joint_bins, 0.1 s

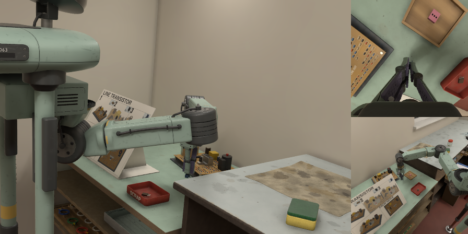R joints 43 101 -91 100 -80 87 -61, 735 70 62, 0 0 -100, -88 -47 0, 2. Torso joints 595. Base. Camera -255 -1034 595, 62 75 -22, 78 -62 8

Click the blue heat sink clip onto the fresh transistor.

127 133 132 125 134 132 138 0 128 128 128 128
